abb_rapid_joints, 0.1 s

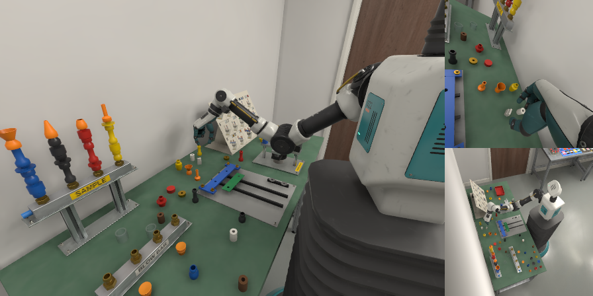R joints 39 20 88 38 -93 -26, 584 -307 126, -1 -1 -100, 86 51 -1, 21, tips 15 22 124, 15 72 126, 6 44 74, -10 41 66, -21 39 60. Torso joints 378. Base. Camera 250 466 510, 27 -85 -44, -96 -29 -1
MoveAbsJ [38.8,20.1,87.5,37.5,-93.0,-25.6], vmax, fine, tool0;
g_MoveTo 21.0;
Set_thumb [14.8,21.6,123.9];
Set_index [14.8,71.8,125.8];
Set_middle [6.1,43.6,73.7];
Set_ring [-10.0,40.5,66.0];
Set_little [-21.5,38.7,59.9];
Set_torso [377.7];
Set_base [0.0,0.0,0.0];

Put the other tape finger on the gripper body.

MoveAbsJ [42.5,19.1,75.0,38.6,-87.7,-36.2], vmax, fine, tool0;
g_MoveTo 20.7;
Set_thumb [15.2,21.0,123.8];
Set_index [14.6,71.2,125.8];
Set_middle [6.1,43.9,73.8];
Set_ring [-10.1,40.3,65.4];
Set_little [-21.2,39.3,59.4];
Set_base [0.1,-0.1,0.0];
